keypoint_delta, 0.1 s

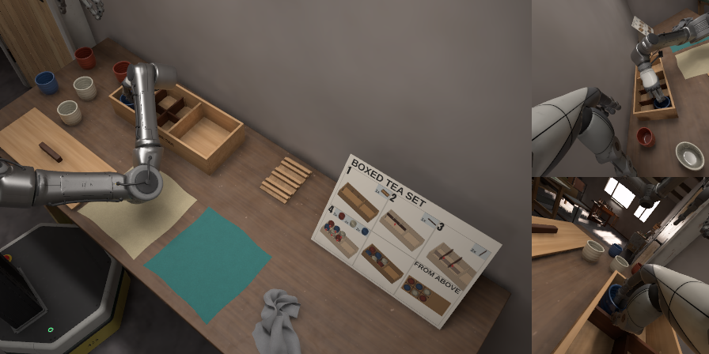R -467 1228 1154, -17 98 11, -82 -21 53, 13, tips 16 34 134, 25 64 135, 10 63 135, -11 46 61. L -619 998 1327, 0 100 0, -99 0 15, 104, tips 9 10 133, 25 -112 135, 6 -113 135, -11 -113 131. Base. Camera 1300, -2 83 56, 100 2 0

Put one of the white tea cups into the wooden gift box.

R500500500508502495492498505t499497501i501505501m498507501r500499506 L500500500 B500500500
